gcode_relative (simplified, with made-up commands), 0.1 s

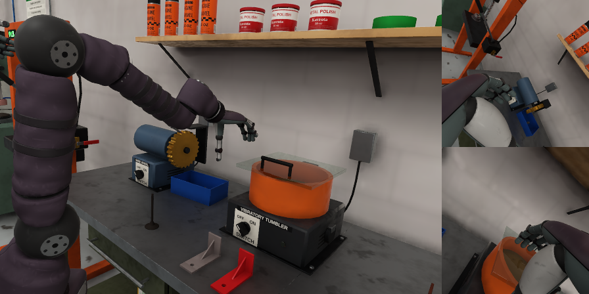R 423 -597 317, 25 -28 -93, 62 -69 38, 114, tips 15 -25 137, 21 110 140, 4 110 140, -13 110 136, -28 111 118. L 373 26 603, 27 -92 -29, -87 -36 34, 114, tips 15 24 137, 21 -109 141, 4 -109 141, -13 -110 136, -28 -111 118. Camera -522 -483 547, 97 -8 -24, -6 -100 7

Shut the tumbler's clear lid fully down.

T1 G91 G1 X-6.9 Y6.1 Z9.5
T1 M100 (little) -0.1 1.7 -0.2
